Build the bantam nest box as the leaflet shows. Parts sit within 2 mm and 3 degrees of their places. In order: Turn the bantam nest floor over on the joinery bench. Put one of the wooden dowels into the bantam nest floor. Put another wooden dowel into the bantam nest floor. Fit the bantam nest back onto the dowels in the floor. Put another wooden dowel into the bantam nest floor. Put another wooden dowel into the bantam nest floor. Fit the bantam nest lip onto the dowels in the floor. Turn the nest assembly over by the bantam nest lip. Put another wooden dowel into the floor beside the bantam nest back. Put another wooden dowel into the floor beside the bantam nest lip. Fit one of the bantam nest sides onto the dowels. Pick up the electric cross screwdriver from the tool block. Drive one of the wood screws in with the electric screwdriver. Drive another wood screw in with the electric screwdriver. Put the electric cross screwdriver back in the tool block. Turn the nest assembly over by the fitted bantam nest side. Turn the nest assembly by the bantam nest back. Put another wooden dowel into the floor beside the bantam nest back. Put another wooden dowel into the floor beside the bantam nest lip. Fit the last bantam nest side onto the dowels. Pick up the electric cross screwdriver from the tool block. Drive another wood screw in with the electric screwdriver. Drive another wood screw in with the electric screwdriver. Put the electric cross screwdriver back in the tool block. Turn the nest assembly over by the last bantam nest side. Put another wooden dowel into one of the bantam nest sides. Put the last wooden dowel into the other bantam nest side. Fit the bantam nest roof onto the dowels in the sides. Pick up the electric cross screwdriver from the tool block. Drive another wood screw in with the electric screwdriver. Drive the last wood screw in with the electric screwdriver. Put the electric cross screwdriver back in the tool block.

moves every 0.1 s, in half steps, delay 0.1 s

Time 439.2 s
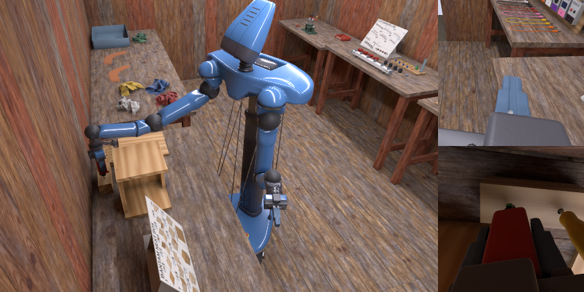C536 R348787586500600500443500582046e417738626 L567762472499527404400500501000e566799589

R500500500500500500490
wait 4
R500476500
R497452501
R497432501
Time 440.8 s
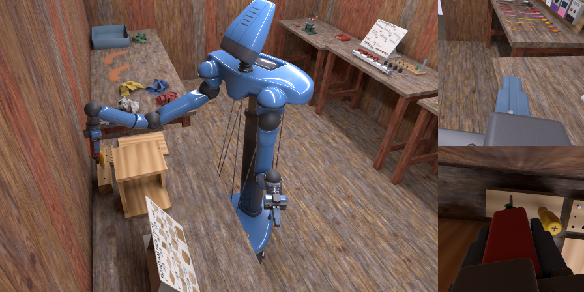C536 R342757593483597481444506583046e414742636 L567762472499527404400500501000e566799589

R488440572459502517500
R488460575473504514500
R485486576490508508500
R477516575506514501500
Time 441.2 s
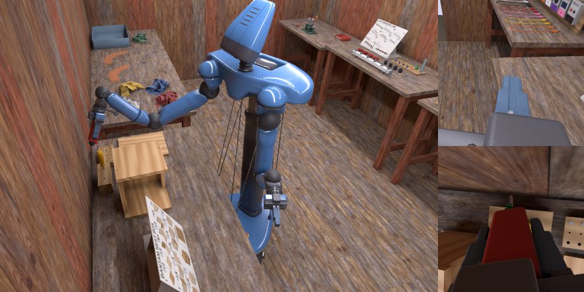C536 R339747608472587459445520581046e413749648 L567762472499527404400500501000e566799589

R469540572520518494500
R468558558531520481500
R471562543536518473500
R480556528532514471500
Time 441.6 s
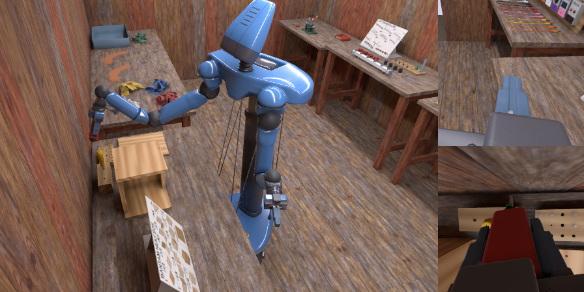C536 R332755623473593474456512589046e411748652 L567762472499527404400500501000e566799589

R491544522527510472500
R499534521521508473500
R503526518516506475500
R503512511509504486500
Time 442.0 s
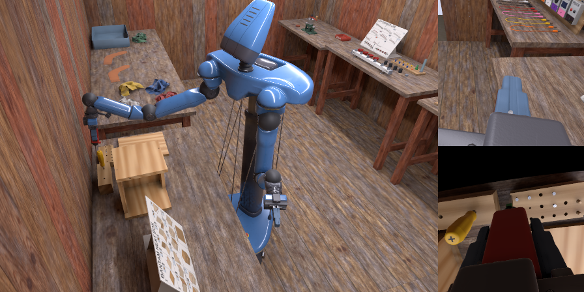C536 R329768629496600498466501594046e406730649 L567762472499527404400500501000e566799589

R502500504
R501496498500500500500
R501496498
hold
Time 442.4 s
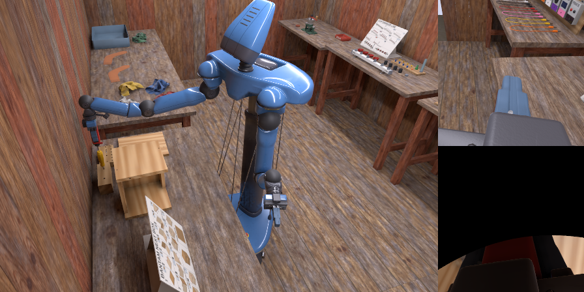C536 R329769630500600500467500594046e405728648 L567762472499527404400500501000e566799589

hold
hold
R503496499
hold
hold
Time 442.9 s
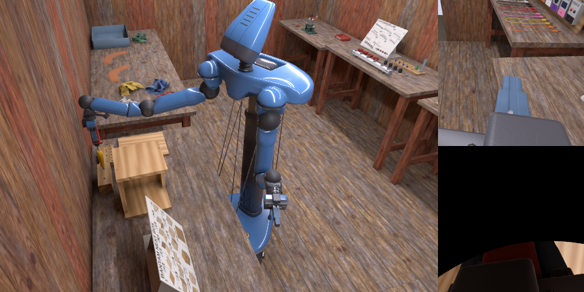C536 R330769630500600500467500594046e405729648 L567762472499527404400500501000e566799589

R502496501
hold
hold
R502510501
R501524503
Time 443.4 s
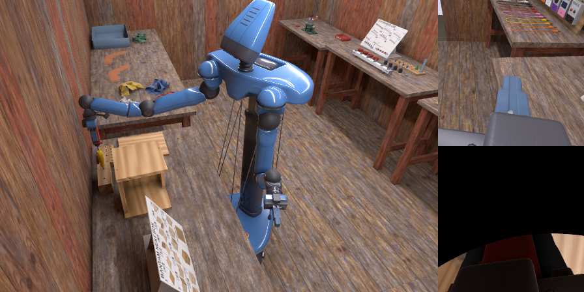C536 R330770630500600500467500594046e405730649 L567762472499527404400500501000e566799589

R499524502
R500516500
R503510499
R502508501
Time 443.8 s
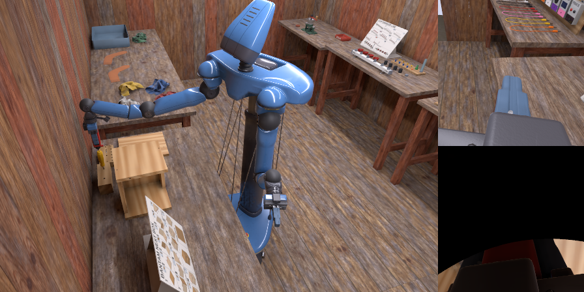C536 R330775631500600500467500594046e406732649 L567762472499527404400500501000e566799589

R500514500
R500520500
R503516499
R503516499501500498500
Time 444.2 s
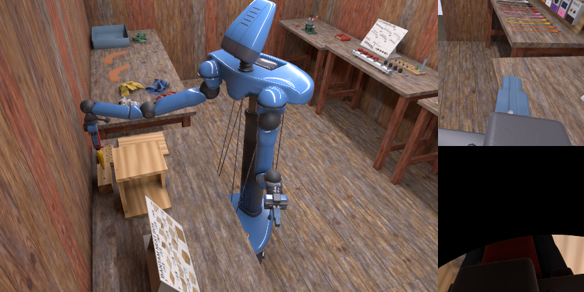C536 R330776630499600500467500594046e406732649 L568762472499527404400500501000e566799589

hold
hold
R502516501
hold
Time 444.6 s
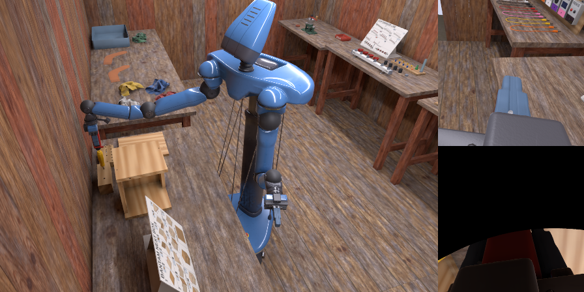C536 R330776631499600501467499594046e406732649 L567762472499527404400500501000e566799589

hold
R501514498
R501500498
R499484497
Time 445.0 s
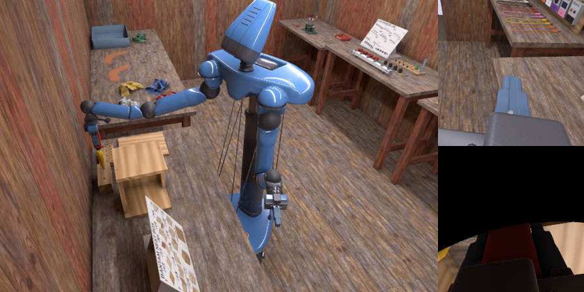C536 R330776631499600501467499594046e406733649 L567762472499527404400500501000e566799589

R500466500
R502454501
R503450499
R503452499
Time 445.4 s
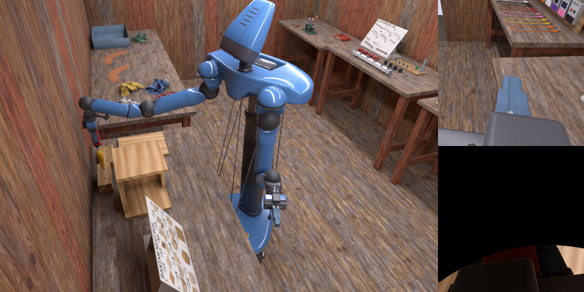C536 R330768630500600500467500594046e405729648 L567762472500527404400500501000e566799588

R500458500
R500466500
R502478501
R502490501
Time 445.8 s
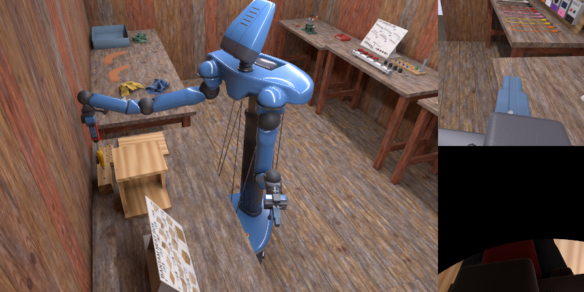C536 R330761630500600500467500594046e404725648 L567762472499527404400500501000e566799589

hold
hold
R501518498
R499538497
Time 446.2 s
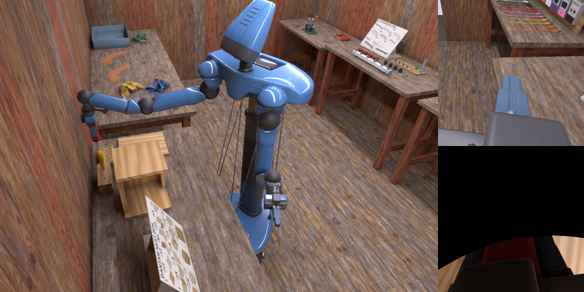C536 R330763630500600500467500594046e405726648 L567762472499527404400500501000e566799589

R498542499
R500536500
R502526501
R502514501
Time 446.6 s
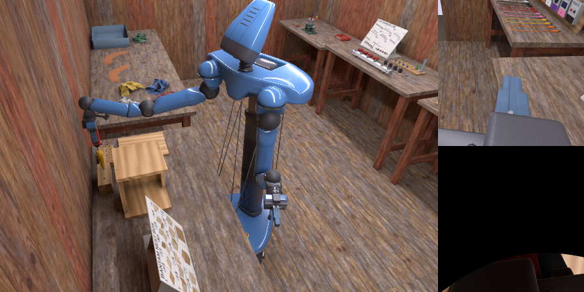C536 R329772630500600500467500594046e406730648 L567762472499527404400500501000e566799589

R502510501
R502512501
R500510500
R500508500
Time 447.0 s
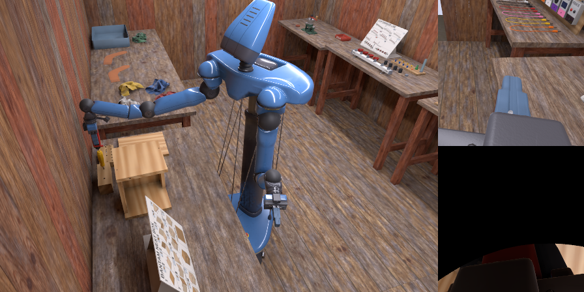C536 R329775630500600500467500594046e406731649 L567762472499527404400500501000e566799589

R503514499
R503520499
R503518499
R500518500
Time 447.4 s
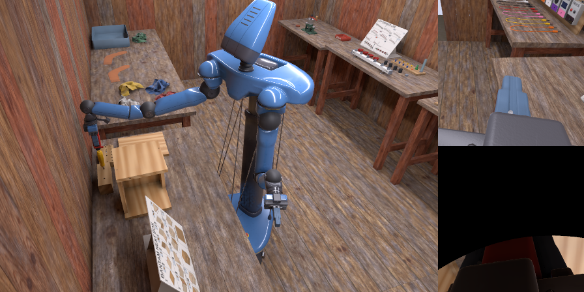C536 R330776630499600500467499594046e406732649 L568762472499527404400500501000e566799589

hold
hold
hold
hold
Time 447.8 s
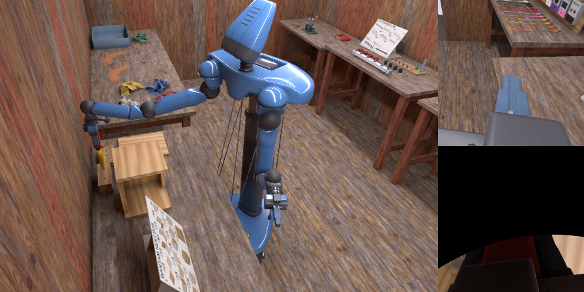C536 R329776631499600501467499594046e406732648 L568762472499527404400500501000e566799589

hold
hold
hold
hold
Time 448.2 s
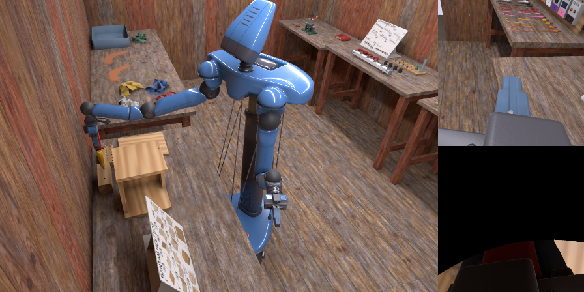C536 R329778630500600501467499594046e406732648 L567762472500527404400500501000e566799589

hold
R502498501
R500484500
R500468500
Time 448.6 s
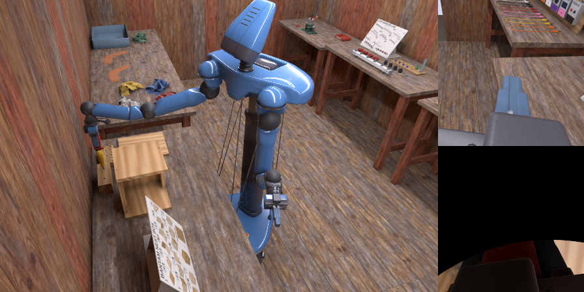C536 R330778630500600500467500594046e406733649 L567762472499527404400500501000e566799589

R500456500
R503452499
R502452501
R502456501
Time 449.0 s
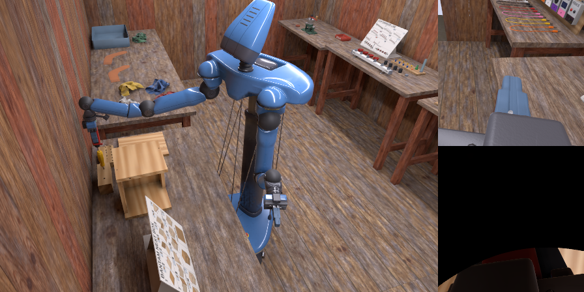C536 R330768630500600500467500594046e405728648 L567762472499527404400500501000e566799589

R500460500
R500464500
R500476500
R502490501
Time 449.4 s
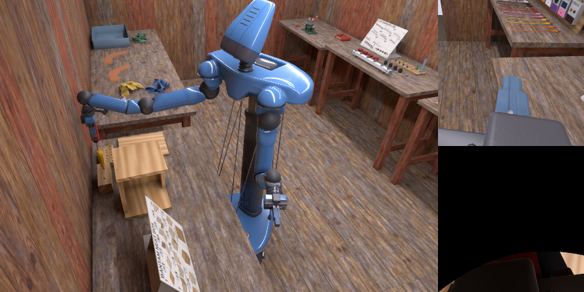C536 R329761630500600500467500594046e404724648 L567762472499527404400500501000e566799589

hold
hold
B499500501
B494500503
